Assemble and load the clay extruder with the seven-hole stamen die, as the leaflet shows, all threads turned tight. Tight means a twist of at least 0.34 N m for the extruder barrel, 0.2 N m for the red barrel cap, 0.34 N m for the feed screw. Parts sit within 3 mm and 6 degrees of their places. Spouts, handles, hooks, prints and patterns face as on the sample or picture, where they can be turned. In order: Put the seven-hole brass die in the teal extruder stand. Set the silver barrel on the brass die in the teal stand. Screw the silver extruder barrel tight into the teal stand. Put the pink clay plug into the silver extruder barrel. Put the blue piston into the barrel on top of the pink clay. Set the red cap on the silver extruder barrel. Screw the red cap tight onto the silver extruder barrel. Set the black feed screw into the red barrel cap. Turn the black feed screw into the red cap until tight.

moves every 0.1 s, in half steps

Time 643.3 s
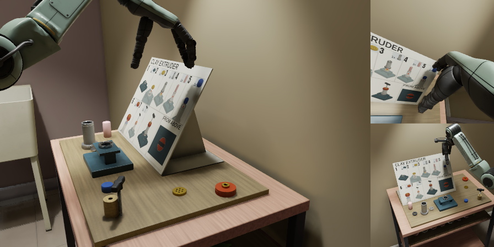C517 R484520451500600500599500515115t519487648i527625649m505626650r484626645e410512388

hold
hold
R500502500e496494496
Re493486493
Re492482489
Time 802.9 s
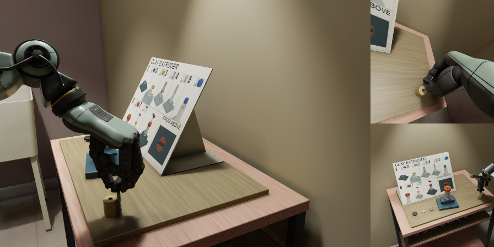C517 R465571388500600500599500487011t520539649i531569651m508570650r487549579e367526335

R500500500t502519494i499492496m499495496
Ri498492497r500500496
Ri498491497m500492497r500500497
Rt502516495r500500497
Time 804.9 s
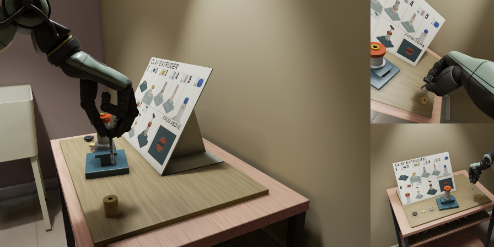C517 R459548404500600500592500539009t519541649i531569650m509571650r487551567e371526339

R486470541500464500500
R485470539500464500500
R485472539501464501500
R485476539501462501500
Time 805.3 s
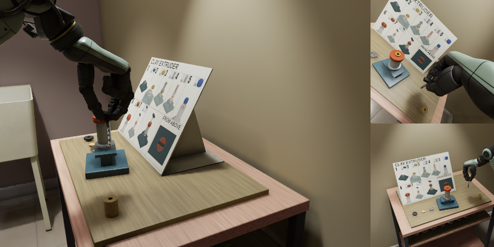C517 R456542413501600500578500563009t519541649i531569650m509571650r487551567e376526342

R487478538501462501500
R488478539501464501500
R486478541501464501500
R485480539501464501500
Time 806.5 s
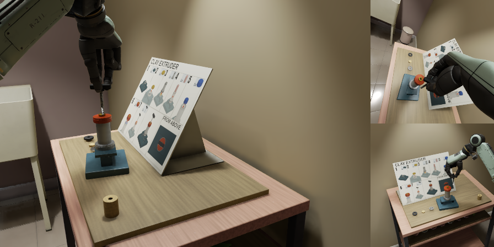C517 R446531439500600500505500600009t519541649i531569650m509571650r487551567e395520360

R487488538500466500500
R488492534500470500500
R490496530501474501500
R491502520501480501500
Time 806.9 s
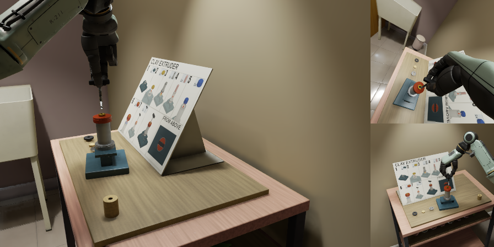C517 R443529447500600500483500598009t519541649i531569650m509571650r487551567e400517366

R496508510500488500500
R499508504
hold
R500500500
hold
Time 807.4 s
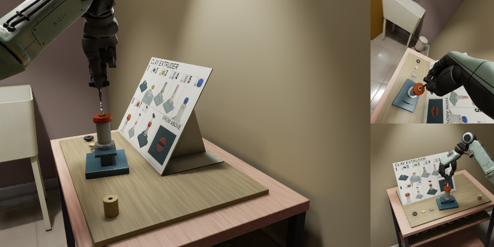C517 R443531448500600500479500598009t519541649i531569650m509571650r487551567e401516367

Rt503515496m499491496
hold
hold
R500500500501502501500
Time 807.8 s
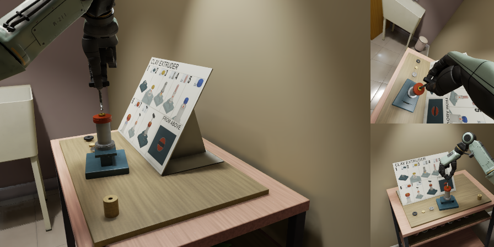C517 R443531448500600500480500598009t520541649i531569650m508570650r487551567e401516367

R499502499503506500500
R500502497503508500500
R499502496503510500500
R500502497503510500500
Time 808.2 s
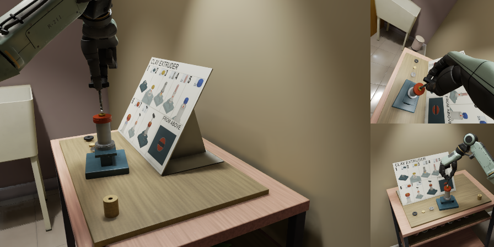C517 R443531447500600502486498599009t520541649i531569650m508570650r487551567e399518365

R500504497503510500500
R500506497503508500500
R500506500
R500504500500502500500
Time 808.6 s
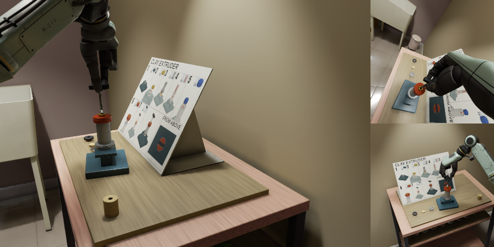C517 R443533447500600504491496599009t520541649i531569650m508570650r487551567e397519363

R500504500
R500504500
R500502500501502499500
R499500499501514499500
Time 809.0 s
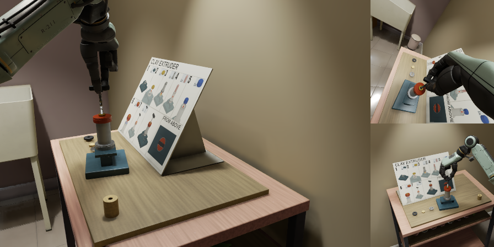C517 R443533447500600504493496600009t520541649i531569650m508570650r487551567e396519363

R499502499500528500500
R499502499500536500500
R500500500500538500500
R499498499500538500500
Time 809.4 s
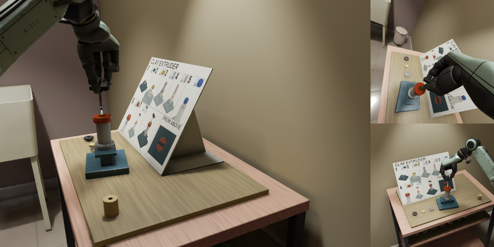C517 R443533447501600504520496598009t520541649i531569650m508571650r487551567e392521361

R499494499500538500500
R500492500500534500500
R499488499501526499500
R499488499501516499500
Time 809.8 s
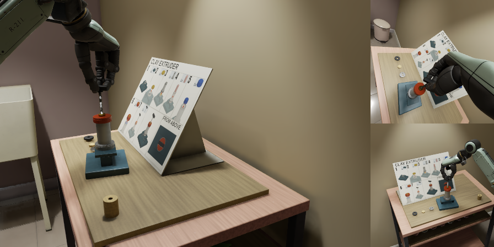C517 R443533447502600503541496591010t520541649i531569650m508571650r487551567e388522359

hold
hold
R500496497t502512497i499493498m499493497
R500502497500502500500t501504499i500498499m500498499
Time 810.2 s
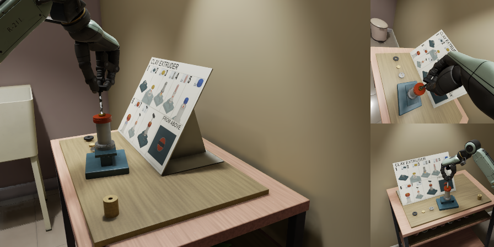C517 R443533447502600503543496590010t520541649i531568650m508571650r487551567e387522359

R499502499500500500500t500499500i500501500m500501500
R499502499500496500500
Rt500499500i500501500m500501500
R501502499500500500500t500499500i500501500
